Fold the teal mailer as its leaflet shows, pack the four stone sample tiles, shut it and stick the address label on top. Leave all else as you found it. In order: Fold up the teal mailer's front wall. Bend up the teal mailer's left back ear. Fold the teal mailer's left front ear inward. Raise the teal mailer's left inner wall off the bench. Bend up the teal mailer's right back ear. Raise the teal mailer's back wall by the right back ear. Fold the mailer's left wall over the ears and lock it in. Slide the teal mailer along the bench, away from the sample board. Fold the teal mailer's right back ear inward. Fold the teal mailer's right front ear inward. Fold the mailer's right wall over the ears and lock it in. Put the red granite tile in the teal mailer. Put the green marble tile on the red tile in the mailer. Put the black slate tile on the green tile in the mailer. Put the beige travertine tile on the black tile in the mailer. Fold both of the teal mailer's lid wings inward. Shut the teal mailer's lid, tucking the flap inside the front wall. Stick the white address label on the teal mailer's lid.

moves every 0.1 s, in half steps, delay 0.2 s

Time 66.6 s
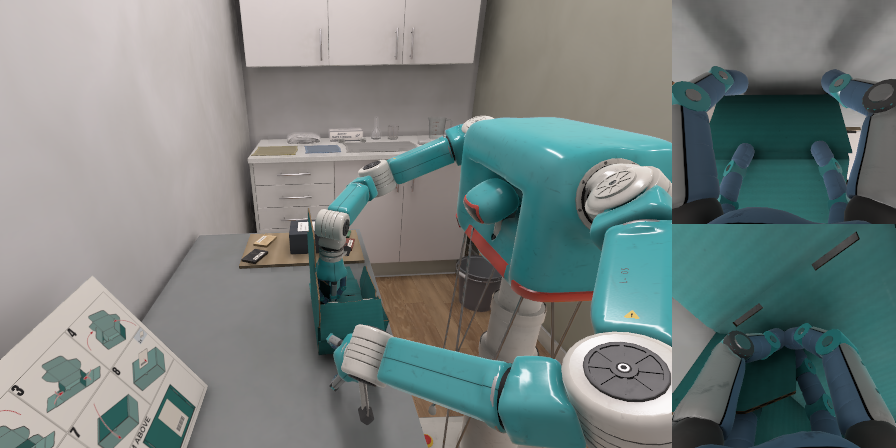C524 R495636447495600500527501404001t500493623i508500622m500507624r493500623e531572510 L506626389492567574435553446080t500544623i543500623m500450623r456500623e564567307

Rt499515491i479502485m497472478r522502486 L489470548m500504500
Rt499515491i479502485m497472478r522502486 L489480552m500509501
Rt499515491i479502485m497472478r522502486 L491490548490500498500m500509501r498500500
Rt499514491i479502485m497472478r522502486 L495496540480500496500
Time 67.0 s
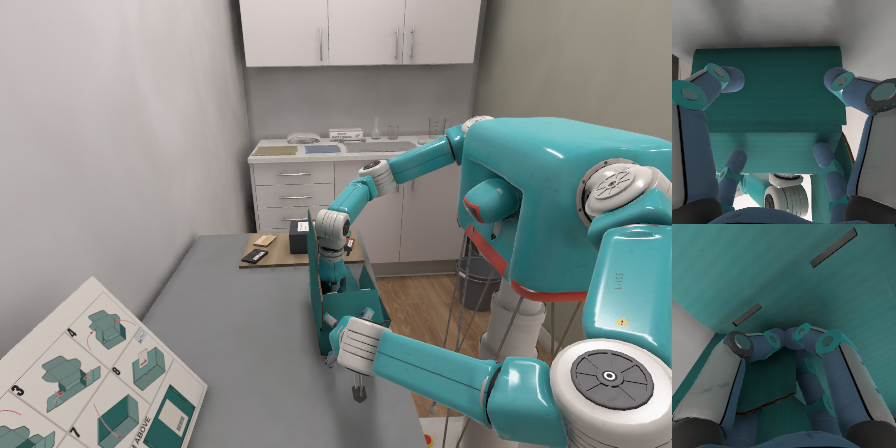C524 R495636447495600500527501404000t500493623i508500622m500507624r493500623e531572510 L504620399491559580434557451088t500546623i546500623m500445622r454500623e560568310

Rt499514491i479502485m497472478r522502486 L498500528470500496500
Rt499514491i479502484m497472477r522502486 L498504518464500495500
Rt499514491i479502484m497472477r522502486 L498504512462500495500m500501500
Rt499514492i479502485m497472478r522502487 L500504510460500495500
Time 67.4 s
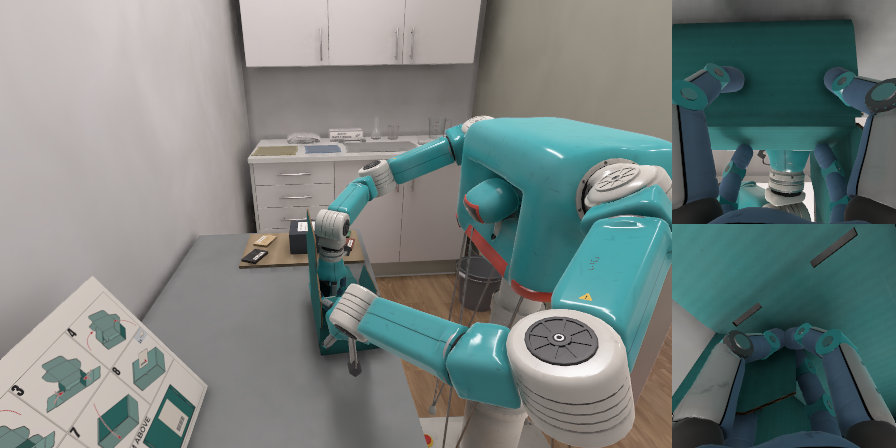C524 R495636447495600500527501404001t500493623i508500622m500507624r493500623e531572510 L503620407493572569435549442081t500546623i546500623m500452623r453500623e550559316

Rt499514492i479502485m497472477r522502486 L500504510460500495500
Rt499514492i479502485m497472477r522502486 L498506510460500495500e457462551
Rt499514492i479502485m497472477r522502486 L498506510462498495500r501500500e457466559
Rt499514492i479502485m497472477r522502486 L500506510464498495500m500501500
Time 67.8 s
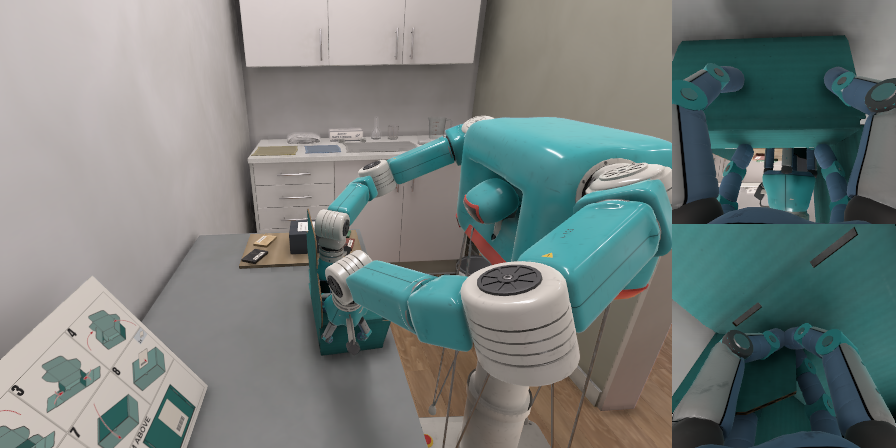C524 R495636447495600500527501404001t500493623i508500622m500507624r493500623e531572510 L503622408495589545436532430081t500547623i546500623m500453623r452500623e540550326

Rt499514492i479502485m497472477r522502486 L500504506474500498500
Rt499514492i479502485m497472477r522502486
Rt499514492i479502485m497472477r522502486 L500500500496500500500
Rt499514492i479502485m497472477r522502486 Lm500502501
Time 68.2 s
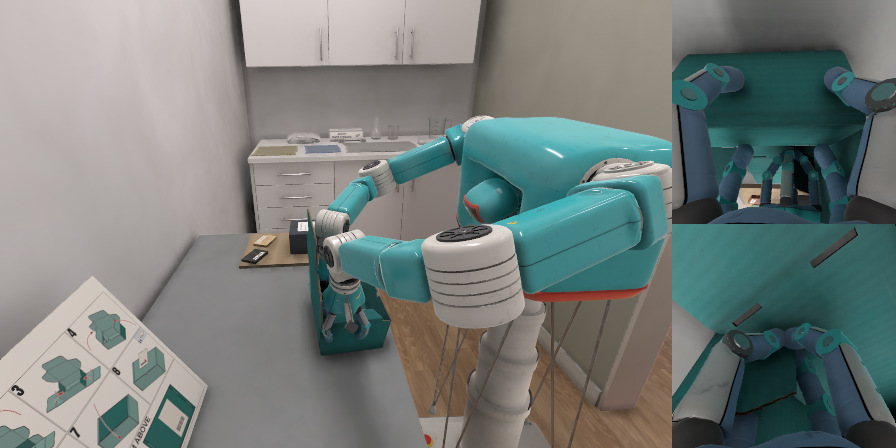C524 R495636447495600500527501404001t500493623i508500622m500507623r493500623e531572510 L502623409497597525437517424080t500547623i546500623m500453623r453500623e535547334

Rt499514492i479502485m497472477r521502486
Rt499514492i479502485m497472477r521502486 L500498500
Rt499514492i479502485m497472477r521502486
Rt499514492i479502485m497472477r521502486 L500500500498500500500t500497500i498500500m500504500r503500500
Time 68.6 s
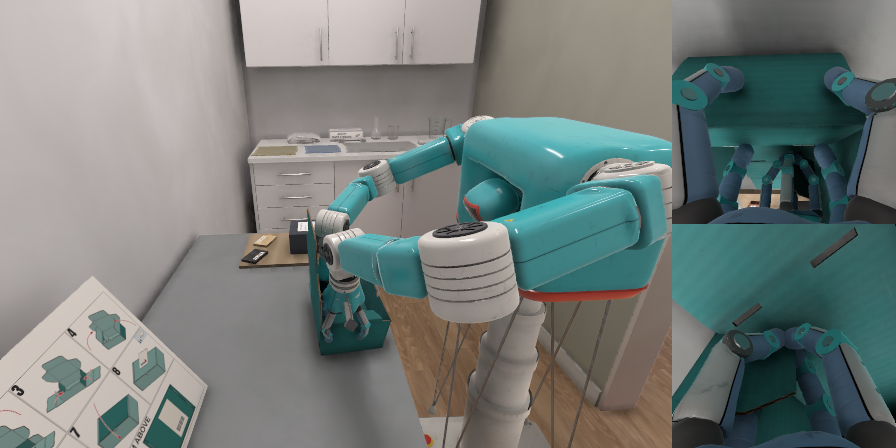C524 R495636447495600500527501404001t500493623i508500622m500507623r493500623e531572510 L502623409497597524437517424080t500547623i546500623m500453624r453500623e535547335

Rt499514492i479502485m497472477r521502486 L504504502488498498500t500493500i490500499m500510499r510500499
Rt499514492i479502485m497472477r521502487 L506508504476494496500t500485498i478500496m500521496r522500496
Rt499514492i479502485m497472477r521502487 L506508504472494496500t500476494i466500490m500535490r534500490
Rt499514492i479502485m497472476r521502486 L504508502474496498500t500477493i468500489m500532489r532500489
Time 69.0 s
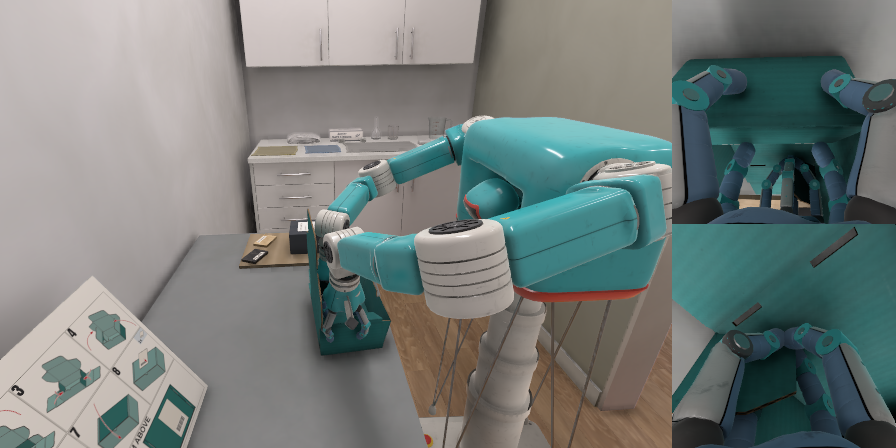C524 R495636447495600500527501404001t500493623i508500622m500507623r493500623e531572510 L503624409498599516439511421069t500541623i539500623m500459623r460500623e533546339

Rt499514492i479502485m496472476r521502486 L506512500480496498500t500478493m500531490r531500490
Rt499514492i479502485m496472476r521502486 L506514498482496496500t500477493i467500488m500532490r532500489
Rt499514492i479502485m496472476r521502486 L506516496484498496500t500476492i466500486m500534489r534500488
Rt499514492i479502485m496472476r521502486 L506520494482498496500t500475491i463500484m500536487r536500487
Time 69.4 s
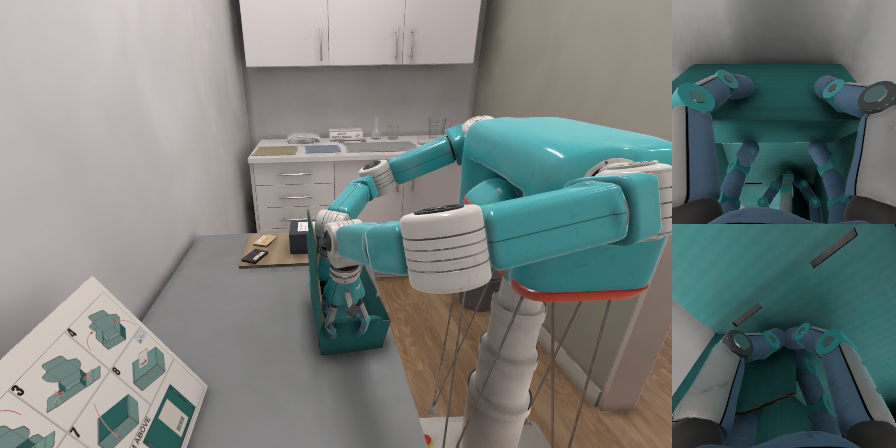C524 R495636447495600500527501404001t500493623i508500622m500507623r493500623e531572510 L503624410499600504441502420064t500538623i538500623m500460622r461500622e531544345

Rt499514492i479502485m496472476r521502486 L506522492482498496500t500474490i462500482m500537486r537500486
Rt499514492i479502485m496472476r521502486 L506524490480498494500t500473490m500538486
Rt499514492i479502485m496472476r521502486 L506526488478498494500
Rt499514492i479502485m496472476r521502486 L506528488478498494500
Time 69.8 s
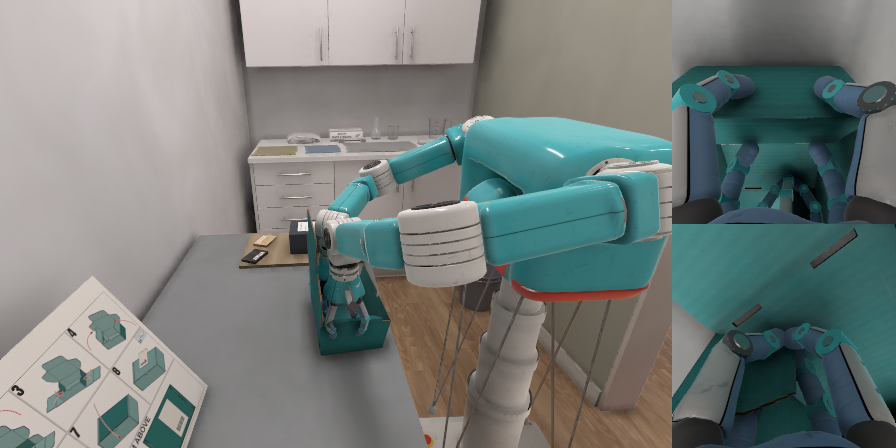C524 R495636447495600500527501404001t500493623i508500622m500507623r493500623e531572510 L503624410499600501440500420064t500538623i538500624m500460621r461500621e530544347

Rt499514492i479502485m496472476r521502486 L508530486478498494500
Rt498514492i479502485m496472476r521502486 L508530484
Rt498514492i479502485m496471476r521502486 L508532482478498494500
Rt498514492i479502485m496471476r521502486 L508534482
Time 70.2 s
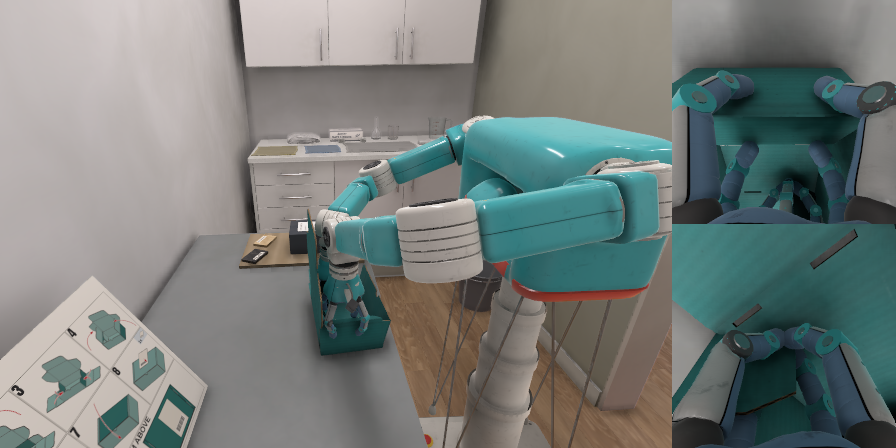C524 R495636447495600500527501404001t500493623i508500622m500507623r493500623e531572510 L503624410499600498440498420065t500538623i538500624m500460621r461500621e530544348

Rt498514492i479502485m496471476r521502486 L508534480478498494500
Rt498514492i479502485m496471476r521502486 L508536478
Rt498514492i479502485m496471476r521502486 L508536478480498494500
Rt498513492i479502485m496471476r521502486 L508536476482498494500
Rt498513493i479502485m496471476r521502487 L508538474486498496500
Rt498513493i479502485m496471476r521502487 L508538474490498496500
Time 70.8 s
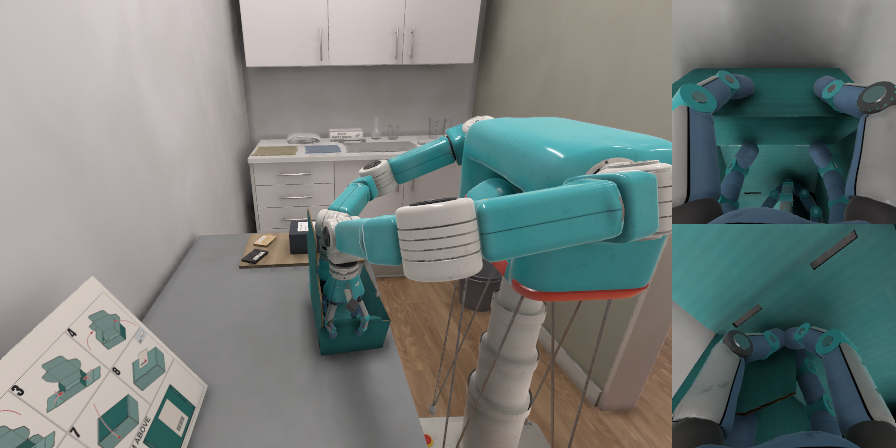C524 R495636447495600500527501404001t500493623i508500622m500507623r493500623e531572510 L503624410499600498440498420065t500538623i538500624m500460620r461500621e530544347

Rt498513493i479502485m496471476r521502487 L508538472492496496500
Rt498513492i479502485m496471476r521502486 L508538472494498496500
Rt498513492i479502485m496471476r521502486 L508538472494498496500
Rt498513493i479502485m496471476r521502487 L508538472494498496500
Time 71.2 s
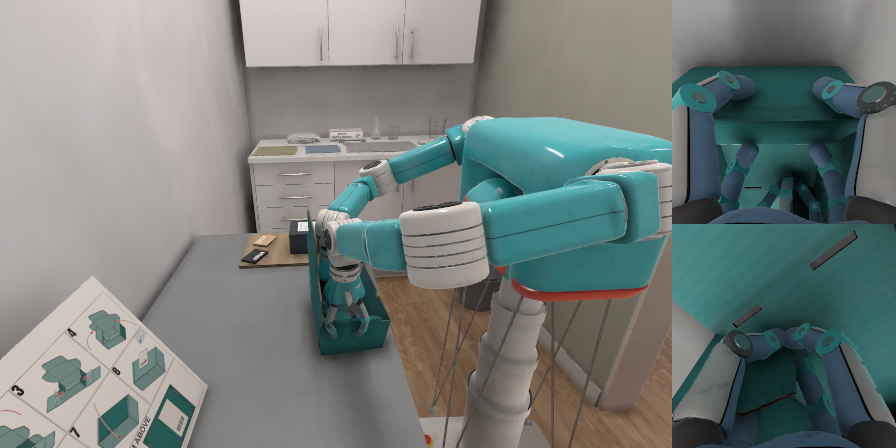C524 R495636447495600500527501404001t500493623i508500622m500507623r493500623e531572510 L503624409498600504441502420063t500537622i537500623m500460621r462500621e531544344

Rt498513493i479502485m496471476r521502487 L506538472492498496500
Rt498513493i479502485m496471476r521502487
Rt498513493i479502485m496471476r521502487
Rt498513493i479502485m496471476r521502487
